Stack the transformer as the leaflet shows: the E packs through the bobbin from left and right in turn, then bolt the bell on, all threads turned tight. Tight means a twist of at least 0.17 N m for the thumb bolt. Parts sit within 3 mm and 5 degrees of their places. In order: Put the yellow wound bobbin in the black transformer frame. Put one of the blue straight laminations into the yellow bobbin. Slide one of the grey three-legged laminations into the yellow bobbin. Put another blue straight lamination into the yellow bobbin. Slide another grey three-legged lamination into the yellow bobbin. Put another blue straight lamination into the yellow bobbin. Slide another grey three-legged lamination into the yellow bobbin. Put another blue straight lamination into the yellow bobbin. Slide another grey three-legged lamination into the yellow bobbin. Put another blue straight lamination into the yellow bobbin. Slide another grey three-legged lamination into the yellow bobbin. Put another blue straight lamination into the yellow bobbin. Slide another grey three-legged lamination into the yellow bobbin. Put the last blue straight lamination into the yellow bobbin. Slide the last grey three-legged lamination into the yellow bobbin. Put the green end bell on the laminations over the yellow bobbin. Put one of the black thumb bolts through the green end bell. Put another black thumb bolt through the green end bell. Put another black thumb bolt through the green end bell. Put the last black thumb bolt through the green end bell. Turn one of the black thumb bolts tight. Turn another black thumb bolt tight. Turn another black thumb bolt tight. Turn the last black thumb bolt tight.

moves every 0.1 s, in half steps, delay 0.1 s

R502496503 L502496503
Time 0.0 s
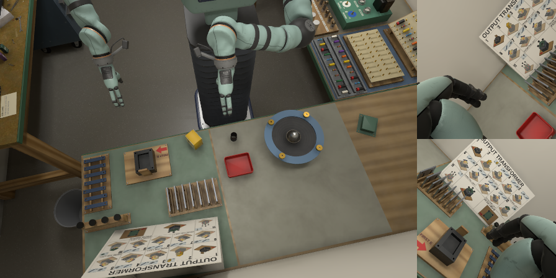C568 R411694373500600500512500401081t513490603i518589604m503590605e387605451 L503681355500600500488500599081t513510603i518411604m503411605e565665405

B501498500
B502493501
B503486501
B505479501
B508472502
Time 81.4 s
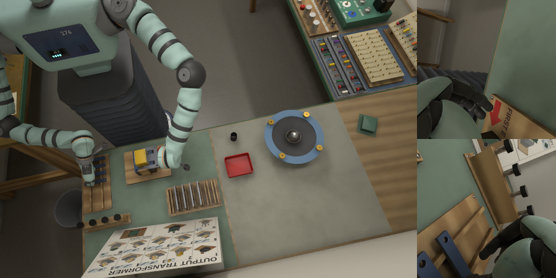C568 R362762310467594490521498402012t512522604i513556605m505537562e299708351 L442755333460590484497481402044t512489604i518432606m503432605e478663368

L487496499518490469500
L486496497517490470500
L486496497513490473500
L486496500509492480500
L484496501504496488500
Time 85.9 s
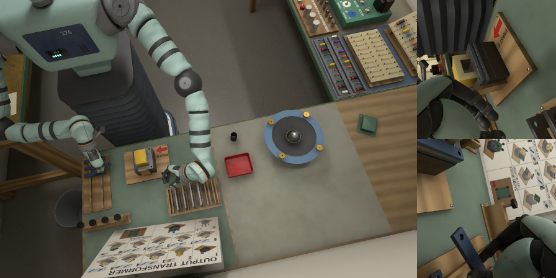C568 R374752319472594479555498416005t513526604i513551605m505537555e299703345 L448747303453572450567493426012t513473604i518448606m503448606e474677369

R543470541502464499500 L514492470489466509500
R545472540500464500500 L512492474491466508500
R545472540500466500500e527478478 L509496480494466509500
R545472540501466502500e530474476 L504500488495466508500
R546474539503464501500 L500502493494464506500
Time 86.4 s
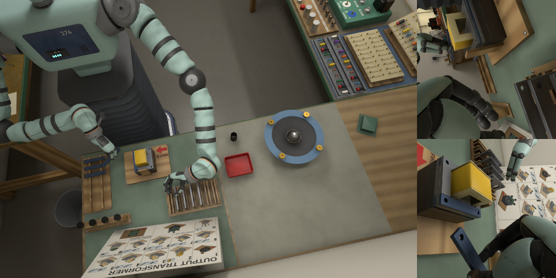C568 R388744331481594470582498443005t513526604i513551605m505537555e305699341 L453746293467562429589496455012t513473604i518448606m503448606e478681374

R549480535502464499500 L497504499496464505500
R553484530500464500500 L495506503498464504500
R555490527500464500500 L494506502497464502500
R557494523502464499500 L494506502498464501500
R558496520502464499500 L494506502503464501500
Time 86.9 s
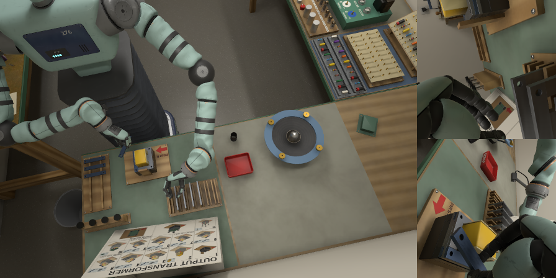C568 R402740339490594466596500471005t513526604i513551605m505537555e315693336 L454748291488559420599500485012t513473604i518448606m503448606e484684385

R558498520500464500500 L494506502503466501500
R555498519500464500500e547468489 L494504502503472501500
R551500517502466499500 L494502502502478499500
R539506513502470499500 L497500502502486499500
R525512510502476499500 L498498501
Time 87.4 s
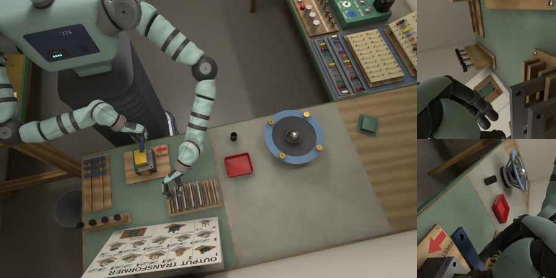C568 R421740345503594465600500508005t513526604i513551605m505537555e328686334 L453750291514561422598500518012t513473604i518448606m503448606e487685388

R512520507500486500500
R499524503500496500500
R495526503
R494524502
R496516500
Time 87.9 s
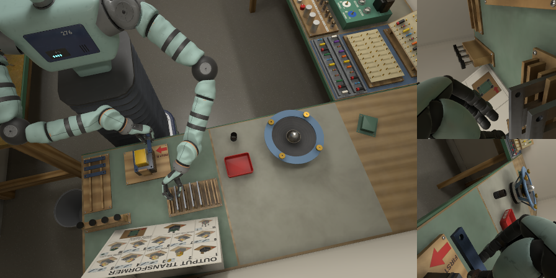C568 R424747346506594466598500520005t513526604i513551605m505537555e331686335 L453751291516562423598500520012t513473604i518448606m503448606e487684388

R498508501
R498502501
hold
hold
hold
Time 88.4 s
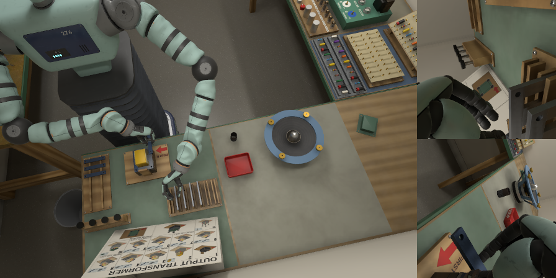C568 R424750346507594466598500520005t513526604i513551605m505537555e331688336 L454751291516562423598500520012t513473604i518448606m503448606e487684388

hold
L497496502
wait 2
R495500496502498499500t501508498i501493498m500501499 L497502502
R494502490503498498500t501513496i502489496 L496510500
R492504484505498497500i502488496m500500498 L496520500
R492506479506498498500t501510497i501491497m500500499 L497528502t500498500i500504499m500504499
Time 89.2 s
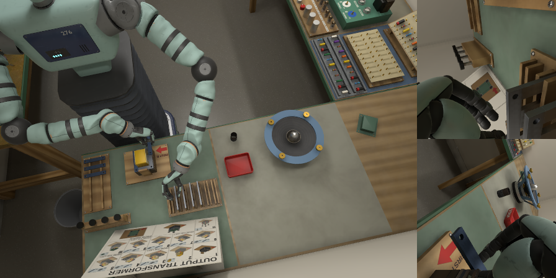C568 R424750345507594467598500521005t513527604i513551605m505537555e330688336 L453752291516562423598500520012t513473604i518448606m503448606e486686388

R493504485t500503499i500497499m500500501 L498524501t500496500i500507499m500506499
R496500493502500499500t500499500i500501500m500500501 L497518502t500496500i500506500m500505500
Rt500498500i500501500 L498506501t500496500i500505500m500504500
Rt500498500i500502500 Lt500499500i500505500m500505500
R497498502t500497500i500502500 Li500502500m500501500
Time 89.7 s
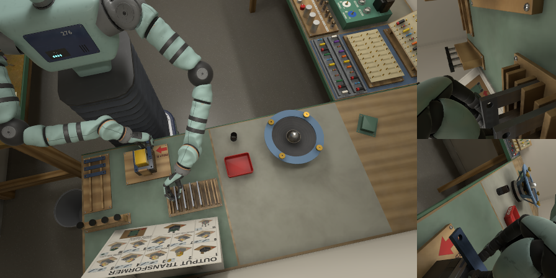C568 R423752341509595471598498521007t513526604i514553605m505538554e328687334 L453758291516562423598500520004t513470605i518454606m503453605e482691388

Ri499503500m500500502 Lt501493498i499504498m500501499
R495498508 Lt501487495i499506496m500501498
R495498518t501498500i500501500 Lt502485495i499508496m500503498
R492496536m500500501 Lt501487495
R489496554t501498500m500500501 L497494502i499509497m501505498
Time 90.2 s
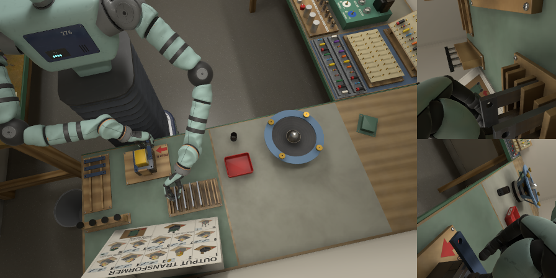C568 R422752343509595471598498521011t512523604i513555605m505537556e328687335 L453759291516562423598500520001t513468604i518455605m503454605e482691388

R492498558t500499500m500499503 L497486502
R497500552i500501500m500499503 L497474502
R511502536m500499503 L498456501
R520504520m500500502 L498440501
R514502503i499500500m500500502 L498432501
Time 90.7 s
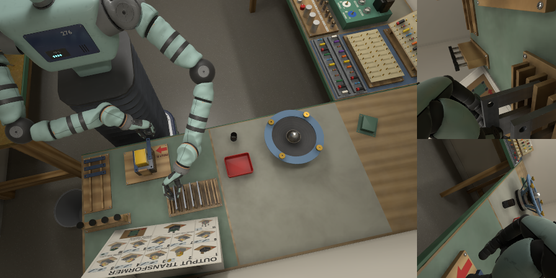C568 R422753356509595471598498521012t513522604i513556605m505536559e329694339 L453753291516562423598500520001t513468604i517455605m504454605e485687388

R505498490m500500502 L498430501
R504496476 L497442502
R503496467 L496460500
R501498468 L497478499
R502498473 L498490501
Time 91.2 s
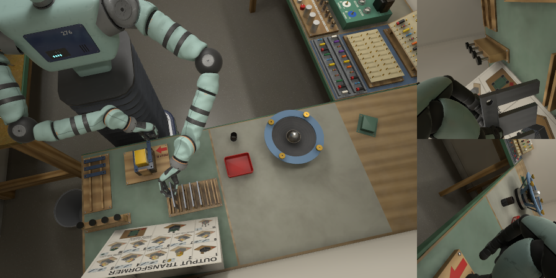C568 R425753352509595471598498521012t513522604i513557605m505536562e331692339 L453739291516562423598500520001t513468604i517455606m504455605e491673387

R503496482
R501496490
hold
hold
hold
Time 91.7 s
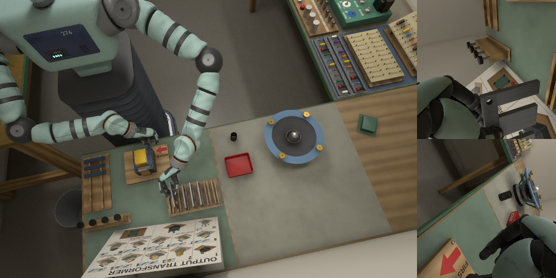C568 R426753347509595471598498521012t513522604i513557605m505536562e332690337 L453738291516562423598500520001t513468604i517455606m504455605e491672387

R498496497
R500496493
hold
R499498498
Rt499501500
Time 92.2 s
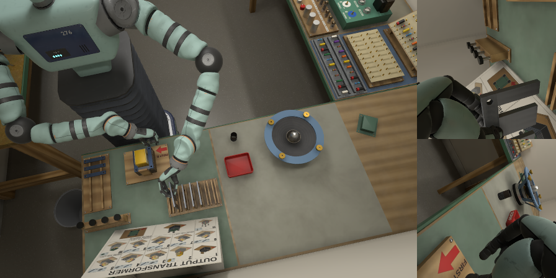C568 R427753346509595471598498521012t513521604i513557605m505536562e332689337 L453738291516562423598500520001t513468604i517455606m504455605e491672387

R497496502
R495496508e502494499 L494494502
R492496514 L489494502497498499500
R486494526 L473494503493496493500
R478494536 L453494504489492486500
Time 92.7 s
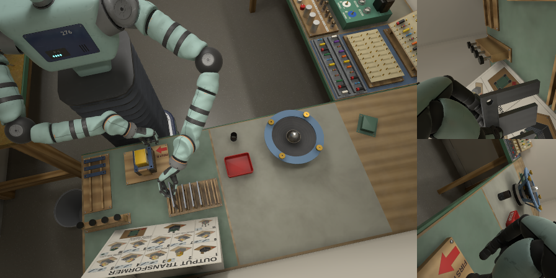C568 R426753347509595471598498521011t513522604i513557605m505536562e332689337 L452738291516561422598500521001t513468604i517455606m504455605e491672387

R462490529 L431492506485486481500
R444490517 L419490507485484476500
R426488502 L416490506489482471500
R411488488 L416492506491482468500
R404488480 L416492506496484467500e435510435
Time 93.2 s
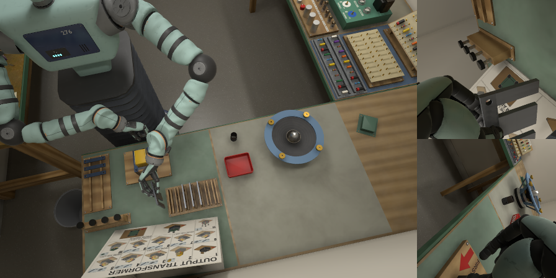C568 R414751352509595471598497521011t513522604i513557605m505536562e320692336 L435736292537546419593485534001t513468604i517455606m504455605e484671377

R402488477 L416490506500484467500e426512436
R402488472 L419490507503486465500e419516440
R406488468 L419494511506488465500e416520449
R412488459 L425496520509490466500e415522459
R419490447 L430500528512492466500
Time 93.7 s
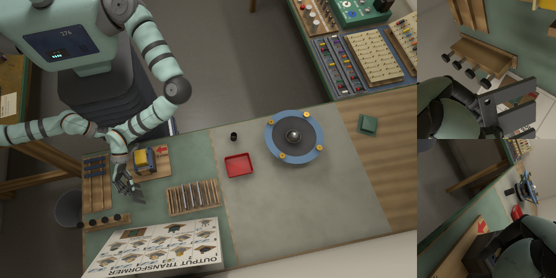C568 R390748346509595471598497521011t513522604i513557605m505536562e294684334 L416735293558532425580460545001t513468604i517455606m504455605e464675361

R426494436 L438506537512494466500
R430496428 L446510546515494467500
R432496427 L452514554516496469500
R434496426 L455518560516500469500
R435496428 L458518560516502469500t500489496i500510495m500503498e439532505
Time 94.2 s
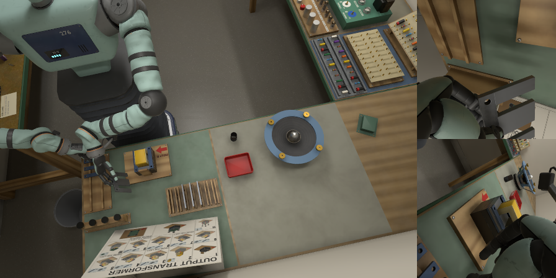C568 R366747327509595471598497522011t513522604i513557605m505536562e278667333 L397738305572519433557429541001t513468604i517455606m504455605e444684356

R436494429 L464518559517502468500e442530509
R445494436 L476520551518504469500e453528511
R455494448 L487522544519506471500
R472494468 L499524536519506471500
R489496486 L509524532519508471500
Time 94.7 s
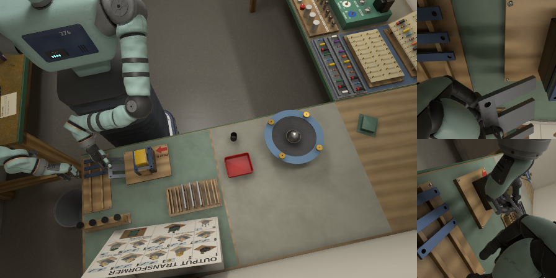C568 R350746309510595471598497521011t513522604i513557605m505536562e281647330 L388743318573509433536411528001t513468604i519455605m504455605e430692359

R497496499 L514522526518510472500
L515522524518512472500
L512516519517510475500
R502498503 L509508511513508480500
L505500504507506488500
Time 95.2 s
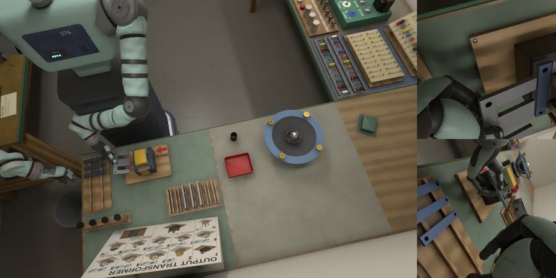C568 R347746306509595471598497521011t513522604i513557605m505536562e283645329 L391751325567501426509401507001t513468604i519455605m504455605e427696362

L502498503
hold
hold
hold
hold
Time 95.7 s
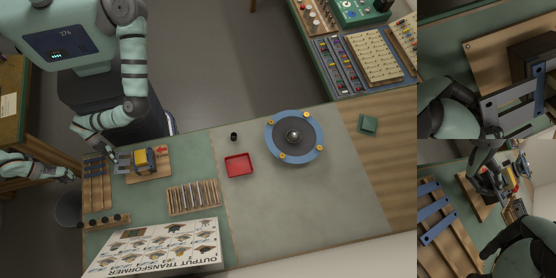C568 R347746306509595471598497521011t513522604i513557605m505536562e283645329 L391751326565500424504400503001t513468604i519455605m504455605e426696362

L504496502
R505496504 L507496503
hold
R502498503
hold
hold
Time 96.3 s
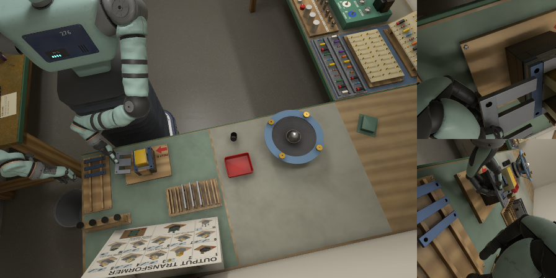C568 R348746306509595471598497521011t513522604i513557605m505536562e283645329 L392751326566500424504400503001t513468604i519455605m504455605e427696362

L507502503502494496500
L512506504504488491500
L518506505505486490500
L523508507505486490500
L523504507503490493500
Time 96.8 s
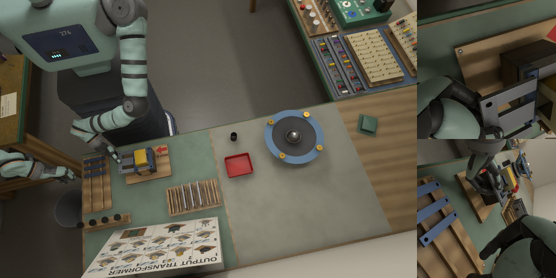C568 R347746306509595471598497521011t513522604i513557605m505536562e283645329 L395753326572498430497400500001t513468604i519455605m504455605e425698363

L523500507502496496500
L523498507
L523498507
L520498506
L515498505e511492495
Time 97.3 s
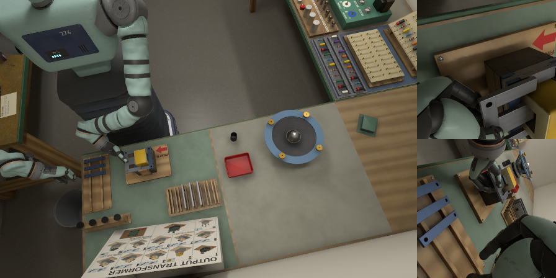C568 R348746306509595471598497521011t513522604i513557605m505536562e283645329 L401754327574497433494400498001t513468604i519455605m504455605e429699364

L509498504
hold
hold
hold
Lt500494498i499505498m500502499
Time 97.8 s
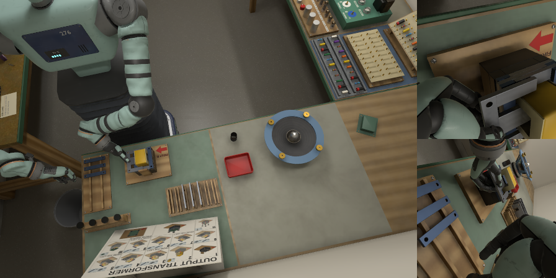C568 R347746306509595471598497521011t513522604i513557605m505536562e283645329 L403754328574497433494400499001t513468604i519455605m504455605e430698364

Lt500499500i500501500m500501500
Lt500501500i500499500m500499500
Lt500502500i500499500m500498500
Lt500502500i500498500m500497500
Lt500503500i500498500m500497500
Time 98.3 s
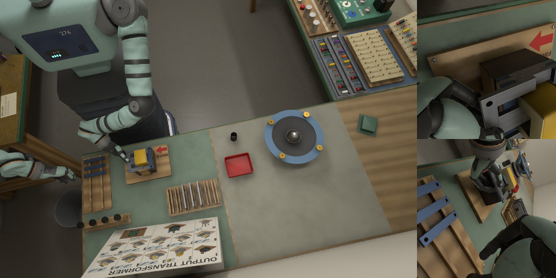C568 R348746306509595471598497521011t513522604i513557605m505536562e283645329 L403754328574497433494400499005t513470604i519452606m504453605e430698364

L497498502t500506500i500492499m500493500
L490498499i499492499
L477496498i499494500m500495500
L466496495t500502500
L469496496503502505500t500507500i500494500m500493500
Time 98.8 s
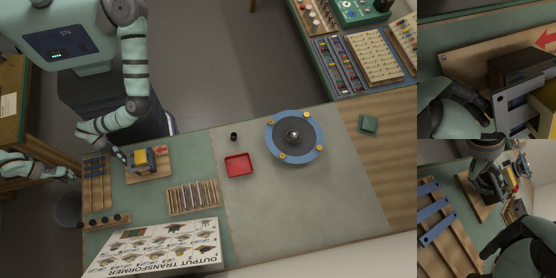C568 R348746306509595471598497521011t513522604i513557605m505536562e283645329 L399754327574497433494400499019t513476604i518444605m504445605e427698364

L476494496510504508500t500512500i500489500m500488500
L486494497519506514500t500512500m500489500
L494494499526508519500
L497492499529510519500
R504496502500502500500 L496492498527510521500
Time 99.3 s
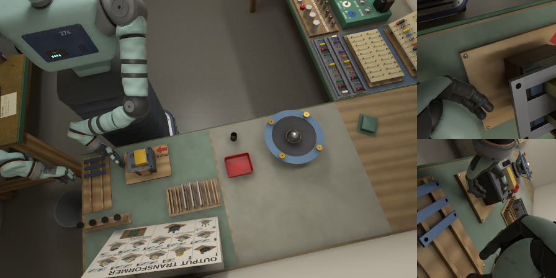C568 R347746306509595471598497521011t513522604i513557605m505536562e283645329 L394754325570513430504401485041t513488604i518434605m504433605e427696362

R506500506500510500500 L495492496527508521500
R510502512500522500500 L495492496530508521500
R516506518498530501500e431596541 L494492494530510521500
R518508521498534501500e441610549 L493492497529510519500
R520508520497536499500e461604546 L496492498529510519500
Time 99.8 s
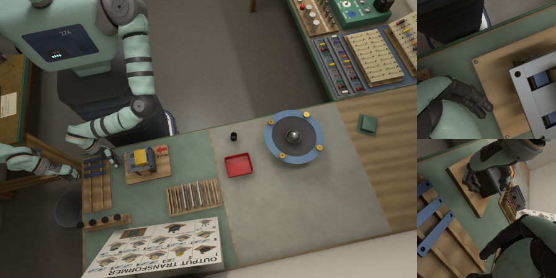C568 R350748308504595470600498507011t513522604i513557605m505536562e273657334 L391754324558546433520412457044t513489604i518433605m504433605e435692359

R524510523497538499500e484594539 L500494496527510521500
R527510523497538499500 L502496496528510522500
R527510523497538499500 L505494497530508521500
R527512523497538499500 L509494499529508519500
R524510523497538499500 L512494500529510519500
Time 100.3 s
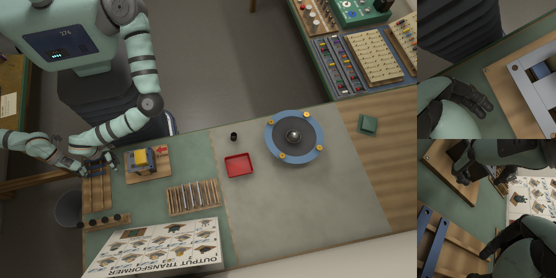C568 R355751314493595470596498471011t513522604i513557605m505536562e269682344 L390754323540574446530433432044t513489604i518433605m504433605e441690359

R521510522498536501500 L511496502527510521500
R519510519498536501500 L513496501527510521500
R515510512497536502500 L514496500530510521500
R510510508497536502500 L514496500530508521500
R505510504498538501500e533542522 L514496500529508519500
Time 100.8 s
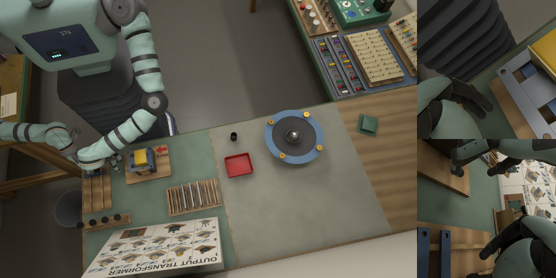C568 R360755318481595474577498437011t513522604i513557605m505536562e277699351 L393754323517594469533465412044t513489604i518433605m504433605e444690360

R504510502498538501500e535538521 L514496500529510519500
R503510501498536501500 L513496501527510521500
R501510502498536501500 L513496501526508519500
R501510502498536501500 L513496501520506513500
R501510502498536501500 L514498503513504509500
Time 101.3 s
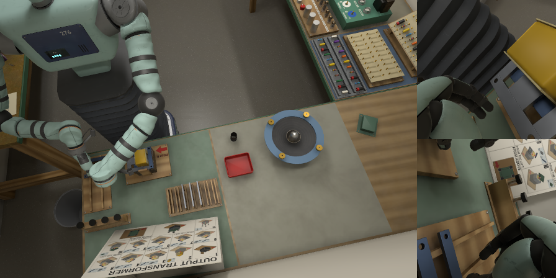C568 R361759319472594482550498413011t513522604i513557605m505536562e287711358 L396753324497600495529496404044t513489604i518433605m504433605e442690359

R501510502498536501500 L523498507
R503508501498534501500 L531498508500502500500
R503504501498526501500 L531498508
R501502502498514501500e518506505 L527498509i500499500
R501500502498506501500 L518496505
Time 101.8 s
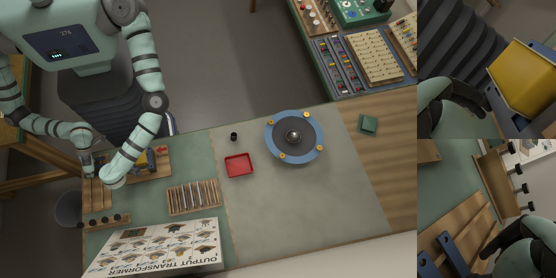C568 R361762318467594490523498403011t513522604i513557605m505536562e298719367 L402754325495600499527500404044t513489604i518433605m504433605e445690360

L509496504
L504498502
hold
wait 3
R498498501
R497498499
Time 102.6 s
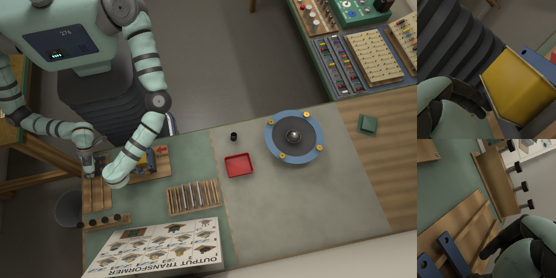C568 R361762318467594491521497402011t513522604i513557605m505536562e299719367 L405754325495600499527500404044t513489604i518432605m504433605e447690361

hold
R501496502
hold
hold
R499504503 L502496503
R499512503 L505496504
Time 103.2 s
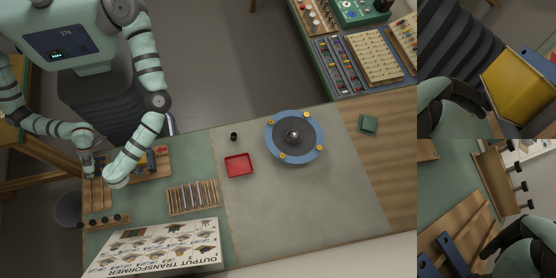C568 R361762318467594491521497402011t513522604i513557605m505536562e299719366 L405754325495600499527500404044t513489604i518432605m504433605e447690361

R501520502
R501524502t500502500i500497500
R501518502t500504500i500495500
R501508502500498500500
Rt500504500i500495500 L493492500
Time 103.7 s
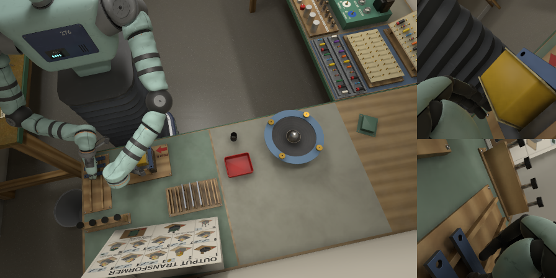C568 R361767318467594491521498402010t513523604i513555605m505536562e299719366 L405753326495600499527500404044t513489604i518432605m504433605e448690361

R498498501t500503500i501495500 L485486498499500498500
Rt501500500i500498499 L484480489493506493500
Rt501504499i501495498m500500499 L486476478486512485500t500497500i500503500m500502500
Rt501506498i501494498m500500497 L491466463481516481500t500491500i500509500m500508500
Rt500507498i501494498 L499458451480518480500t500488500i500512500m500511500
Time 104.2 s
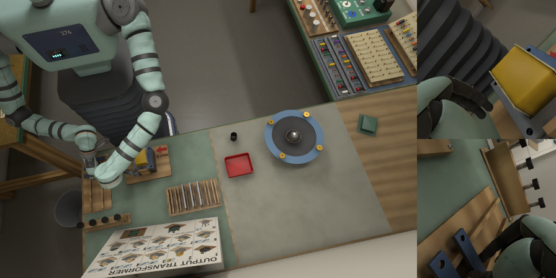C568 R361768318467594490521498402006t513525604i513551605m505536562e299719366 L402750322501600493523494403043t513489604i518433605m504433605e445687359

R499494503m500500497 L507458448480520477500t500489500i500512500m500511500
R499486503i501494498m500500497 L517464452480520477500t500491500i500505500m500505500
R501470502 L533474462482520479500t500498500i500505500m500505500
R502456503m500500497e497498495 L548482472482522479500t500497500
R503454505500494500500 L562492482482524479500t500501500i500501500m499500500
